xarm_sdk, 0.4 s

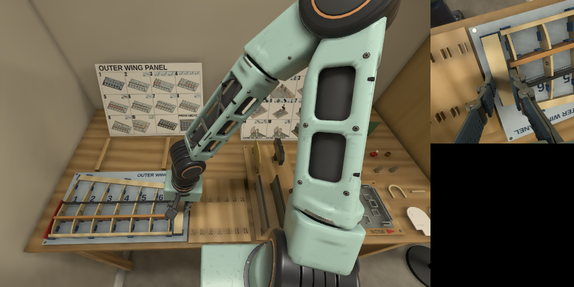R 236 245 903, 0 19 -98, -1 98 19, 25. Base. Head -1 52. Camera -5 134 1535, 62 -1 -78, -1 -100 0
arm.set_servo_cartesian([236.4, 245.3, 902.9, 169.0, 0.0, -179.6])
arm.set_gripper_position(154)
base.move(0.0, 0.0, 0.0)
head.move(-0.6, 51.5)

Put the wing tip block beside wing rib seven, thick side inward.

arm.set_servo_cartesian([236.6, 245.5, 894.4, 169.0, 0.0, -179.7])
arm.set_gripper_position(0)
